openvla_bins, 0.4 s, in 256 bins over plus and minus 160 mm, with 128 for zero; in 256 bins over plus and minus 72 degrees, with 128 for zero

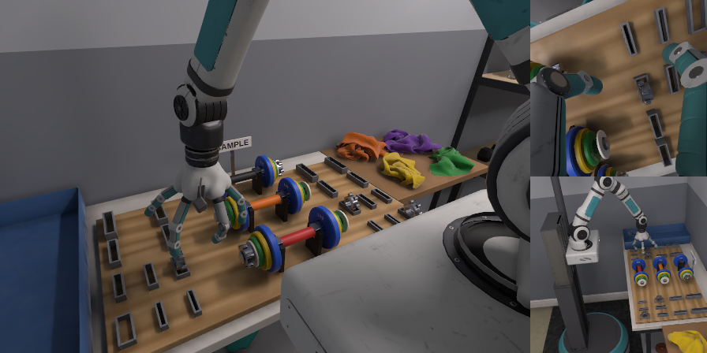R -125 103 624, -8 88 47, -69 -38 61, 158, tips 0 -42 144, 78 -25 146, 69 95 129, -69 94 129, -78 -26 146. Base. Camera 561, 1 -87 -50

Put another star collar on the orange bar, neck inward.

103 130 137 128 77 116 255 128 128 128 128 128 128 128 128 128 128 128 128 128 128 128 128 128 128
